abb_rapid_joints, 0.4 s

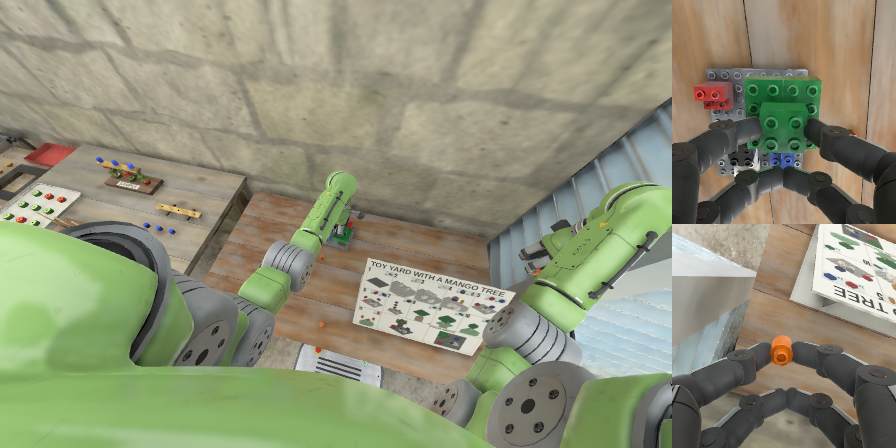R joints 32 -7 84 40 111 158 -33, 456 -435 336, 0 0 -100, -36 93 0, 9, tips 18 -14 146, 18 11 145, -18 6 143, -18 -4 143. L joints -9 7 47 36 35 -109 38, 557 122 126, -1 1 -100, -99 10 1, 25, tips 19 19 146, 18 -21 146, -18 -5 141, -18 5 140. Torso joints 788. Base. Camera 102 15 900, 51 14 -85, 25 -97 0
T_ROB_R: MoveAbsJ [32.4,-6.7,83.9,39.6,110.8,158.5,-32.8], vmax, fine, tool0;
T_ROB_R: g_MoveTo 8.8;
T_ROB_R: Set_thumb [18.5,-13.5,145.5];
T_ROB_R: Set_index [18.4,11.3,145.5];
T_ROB_R: Set_middle [-18.4,5.8,143.3];
T_ROB_R: Set_ring [-18.4,-3.8,142.8];
T_ROB_L: MoveAbsJ [-9.1,7.1,46.9,35.5,35.0,-109.4,38.3], vmax, fine, tool0;
T_ROB_L: g_MoveTo 24.8;
T_ROB_L: Set_thumb [18.5,19.4,145.9];
T_ROB_L: Set_index [18.4,-21.4,145.9];
T_ROB_L: Set_middle [-18.4,-5.1,140.6];
T_ROB_L: Set_ring [-18.4,4.9,140.5];
Set_torso [787.8];
Set_base [0.0,0.0,0.0];

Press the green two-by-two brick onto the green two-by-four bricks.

T_ROB_R: MoveAbsJ [32.4,-6.6,83.8,39.6,110.8,158.5,-32.8], vmax, fine, tool0;
T_ROB_R: g_MoveTo 0.0;
T_ROB_R: Set_thumb [18.5,11.8,132.1];
T_ROB_R: Set_index [18.4,-24.7,123.0];
T_ROB_R: Set_middle [-18.4,-22.7,124.8];
T_ROB_R: Set_ring [-18.4,24.0,123.9];
T_ROB_L: MoveAbsJ [-9.0,6.6,46.4,36.0,34.4,-107.9,37.6], vmax, fine, tool0;
T_ROB_L: g_MoveTo 10.3;
T_ROB_L: Set_thumb [18.5,-8.8,132.3];
T_ROB_L: Set_index [18.4,18.6,124.5];
T_ROB_L: Set_middle [-18.4,15.7,127.6];
T_ROB_L: Set_ring [-18.4,-15.8,127.5];
Set_base [0.0,0.1,0.0];
